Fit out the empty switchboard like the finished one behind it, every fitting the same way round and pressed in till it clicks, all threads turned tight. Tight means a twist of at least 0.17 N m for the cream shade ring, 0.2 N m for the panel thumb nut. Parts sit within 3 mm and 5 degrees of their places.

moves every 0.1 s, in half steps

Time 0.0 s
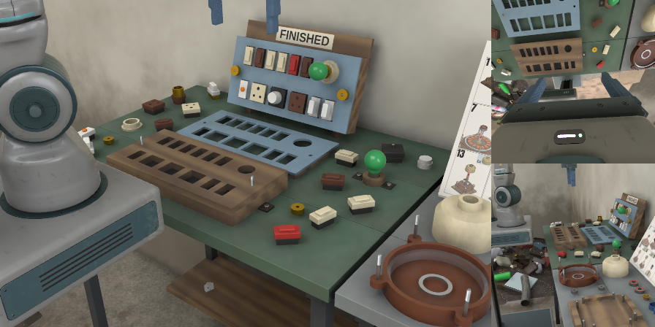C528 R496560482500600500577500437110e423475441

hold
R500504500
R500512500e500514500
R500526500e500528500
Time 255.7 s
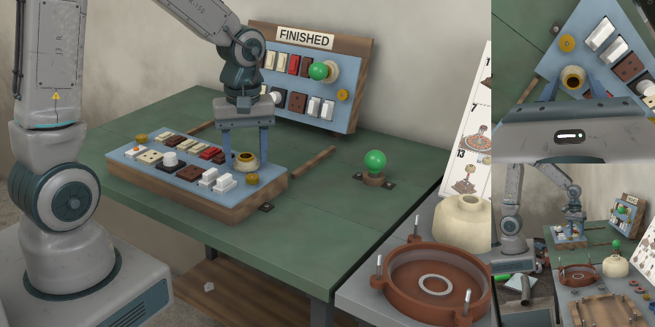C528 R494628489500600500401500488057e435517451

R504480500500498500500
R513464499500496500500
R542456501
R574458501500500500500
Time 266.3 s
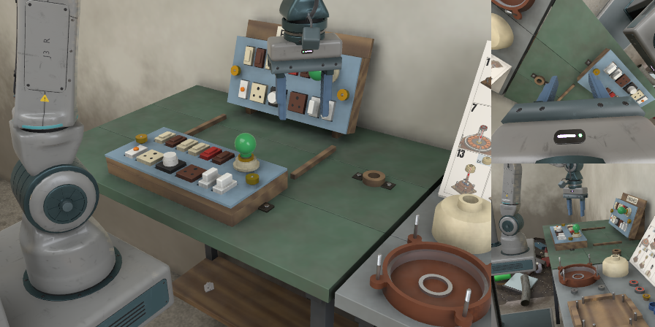C528 R520593461499600500401499489060e436516445

R515518482
R506514494
R502508499
hold
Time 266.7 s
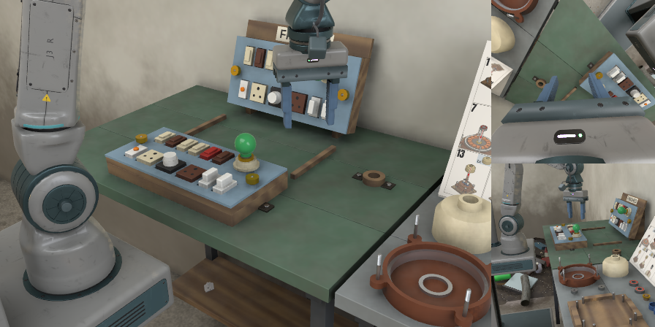C528 R522596459499600500401499489060e438517445

hold
hold
hold
hold
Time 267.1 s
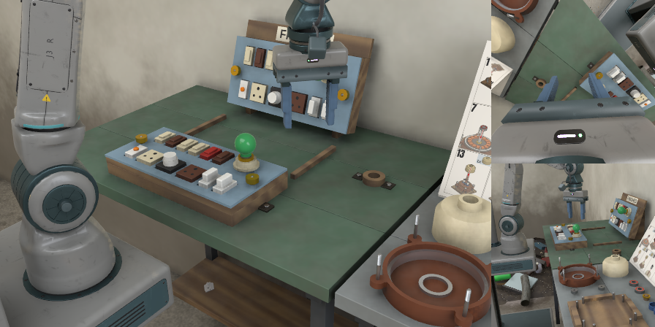C528 R522596459500600500401500489060e438517445

hold
hold
hold
hold
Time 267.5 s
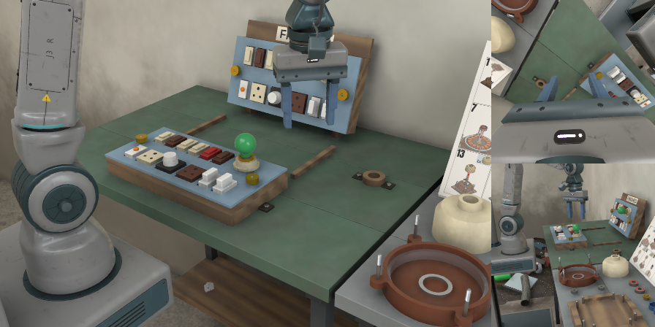C528 R522596459500600500401500489060e438517445

done
